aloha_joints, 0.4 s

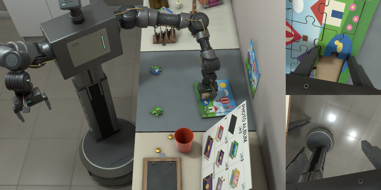R joints -18 141 38 114 -75 46 146, 414 -366 1418, 0 0 -100, 0 -100 0, 110. L joints 73 63 -109 82 -54 -3 -95, 443 538 927, 0 0 -100, -41 -91 0, 62. Torso joints 933. Base. Camera 1416 -296 2557, -57 25 -78, 49 87 -8
[1.266, 1.098, -1.904, 1.430, -0.947, -0.054, -1.658, 0.56, -0.316, 2.454, 0.670, 1.992, -1.305, 0.808, 2.554, 1.00, 0.933, 0.000, 0.000, 0.000]

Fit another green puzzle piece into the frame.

[1.253, 1.211, -1.883, 1.664, -0.964, -0.164, -1.501, 0.63, -0.314, 2.453, 0.671, 1.995, -1.305, 0.809, 2.556, 1.00, 0.933, 0.000, 0.000, 0.000]
